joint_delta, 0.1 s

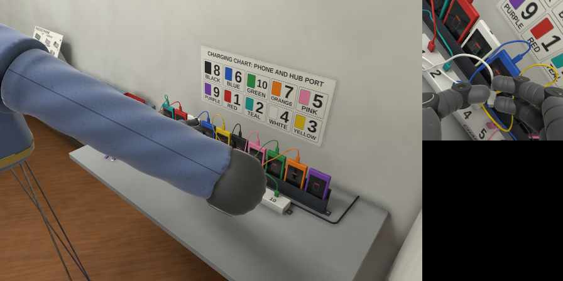R joints 54 53 -102 125 29 -54 107, 713 -130 1011, 83 26 -49, 54 -59 60, 3, tips 0 -15 158, 15 8 161, -15 13 160. Torso joints 914. Base. Camera 35 -951 1661, 58 61 -54, 73 -69 1

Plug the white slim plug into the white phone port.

R436424520463749521438497t500511494i500490494m500491495 B500500500
